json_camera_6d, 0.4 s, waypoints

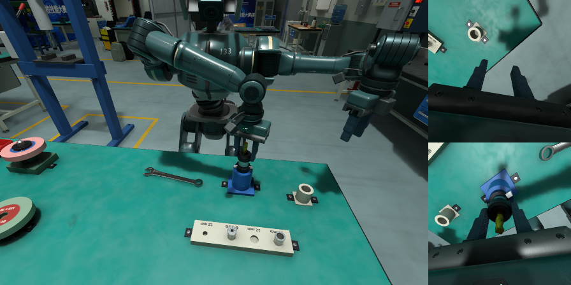R 95 37 594, -1 81 58, -89 -28 37, 41. L 376 -23 525, -1 82 57, 89 -25 37, 44. Base. Camera 515, 1 -82 -58
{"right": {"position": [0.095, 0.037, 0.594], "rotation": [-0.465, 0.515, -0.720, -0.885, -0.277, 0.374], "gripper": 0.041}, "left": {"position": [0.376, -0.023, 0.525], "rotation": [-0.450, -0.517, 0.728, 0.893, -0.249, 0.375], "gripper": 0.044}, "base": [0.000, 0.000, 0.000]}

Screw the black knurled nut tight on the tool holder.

{"right": {"position": [0.095, 0.039, 0.594], "rotation": [-0.987, 0.095, -0.132, -0.163, -0.573, 0.803], "gripper": 0.056}, "left": {"position": [0.376, -0.023, 0.525], "rotation": [-0.450, -0.518, 0.727, 0.893, -0.250, 0.374], "gripper": 0.044}, "base": [0.000, 0.000, 0.000]}
